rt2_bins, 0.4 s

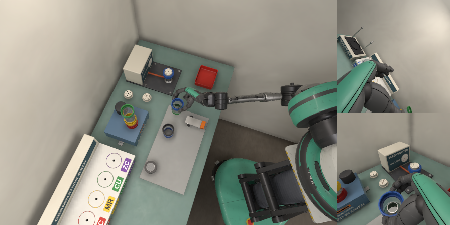R 434 -448 140, 69 11 -72, 16 -99 0, 51, tips 15 12 124, 24 78 125, 6 79 125, -10 42 56, -22 42 51. L 461 121 453, 28 -96 -2, -95 -28 13, 96, tips 15 12 123, 21 -106 124, 4 -106 125, -13 -107 122, -28 -104 102. Camera 568 38 1199, -7 -39 -92, -98 19 0

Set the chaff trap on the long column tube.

0 154 129 156 127 130 139 160 128 128 128 128 128 128 128 128 128 128 128 128 128 128 128 128 128 128 128 128 128 0 128 128 128 128 128 128 128 128 128 128 128 128 128 128 128
